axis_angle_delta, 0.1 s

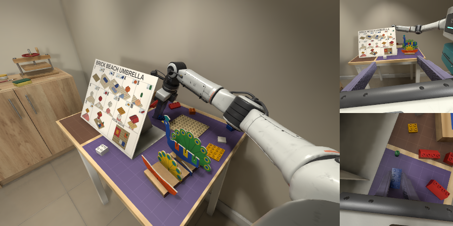R 684 -387 19, 36 16 -92, 40 -91 0, 31. L 378 272 183, 28 -95 -16, -96 -29 4, 128. Base. Head -37 32. Camera 142 -54 425, 68 -51 -53, -60 -80 0

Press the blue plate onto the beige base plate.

right position: 0.0 0.0 1.0; gripper: 0.0
base: 0.0 0.0 0.0
